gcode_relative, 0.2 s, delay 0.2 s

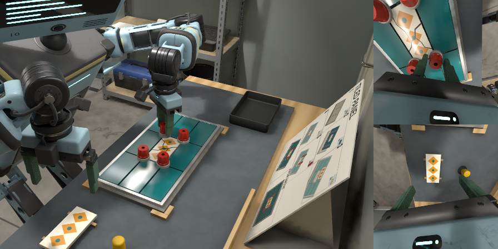R 441 -325 167, 1 0 -100, 96 27 1, 110. L 448 74 65, 1 0 -100, -83 56 0, 39. Base. Camera 874 -708 666, -34 76 -55, 90 44 4

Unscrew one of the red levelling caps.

T2 G91 G1 X0.1 Y-0.4 Z-0.1 A0.4 B0.2 C-25.5 S38.9
